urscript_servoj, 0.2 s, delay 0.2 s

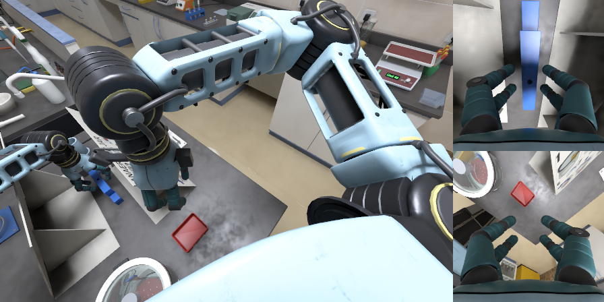R joints 106 20 -83 121 -71 93 -52, 291 0 1220, 0 0 -100, 91 -42 0, 38, tips 18 -27 131, 19 27 131, -19 27 131, -19 -27 131. L joints 81 33 -107 57 -84 68 -43, 584 269 963, 0 0 -100, 39 -92 0, 42, tips 18 29 131, 19 -29 131, -19 -29 131, -19 29 131. Torso joints 853. Base. Camera 120 -31 1543, 52 -26 -82, -45 -89 0
servoj([1.8434, 0.3470, -1.4425, 2.1148, -1.2416, 1.6236, -0.9139]) # right
rq_move(169) # right
set_thumb([0.018, -0.027, 0.131]) # right
set_index([0.019, 0.027, 0.131]) # right
set_middle([-0.019, 0.027, 0.131]) # right
set_ring([-0.019, -0.027, 0.131]) # right
servoj([1.4210, 0.5687, -1.8643, 0.9954, -1.4685, 1.1848, -0.7455]) # left
rq_move(160) # left
set_thumb([0.018, 0.029, 0.131]) # left
set_index([0.019, -0.029, 0.131]) # left
set_middle([-0.019, -0.029, 0.131]) # left
set_ring([-0.019, 0.029, 0.131]) # left
set_torso([0.853])
set_base([0.000, 0.000, 0.0000])

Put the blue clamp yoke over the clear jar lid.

set_thumb([0.019, -0.027, 0.131]) # right
servoj([1.4201, 0.5688, -1.8645, 0.9957, -1.4697, 1.1822, -0.7454]) # left
rq_move(212) # left
set_thumb([0.018, 0.017, 0.131]) # left
set_index([0.019, -0.016, 0.131]) # left
set_middle([-0.019, -0.016, 0.131]) # left
set_ring([-0.019, 0.017, 0.131]) # left
set_base([0.000, 0.000, 0.0001])
